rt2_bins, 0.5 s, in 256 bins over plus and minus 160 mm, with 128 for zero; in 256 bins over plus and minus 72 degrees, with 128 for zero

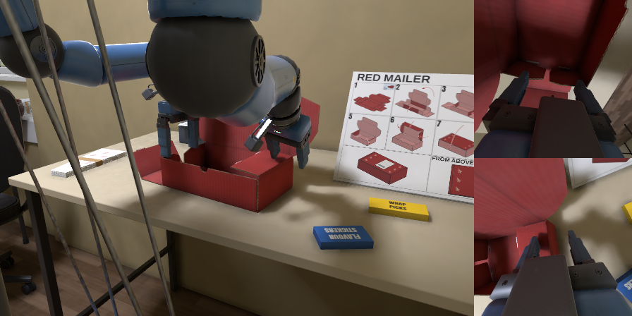R 487 -154 97, 58 7 -81, -11 -98 -16, 59. L 477 136 83, 0 1 -100, -99 11 0, 93. Base. Camera -215 -384 325, 85 44 -30, 46 -89 0

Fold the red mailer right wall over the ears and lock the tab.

0 128 136 109 113 131 128 0 128 128 128 128 128 128 0 128 128 128
